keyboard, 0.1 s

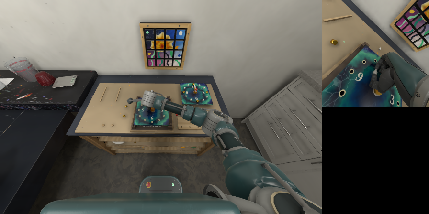R -84 601 446, -1 100 0, -8 -1 100, 8, tips 18 29 107, 18 61 108, 6 43 75, -10 40 66, -21 39 60. Base. Head 0 54. Camera 1453, 0 81 59, 100 0 0

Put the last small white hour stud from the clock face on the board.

> x5 thumb 0 2 0 index 0 -1 0 middle 0 0 -1 ring 0 0 -1 little 1 -1 -1
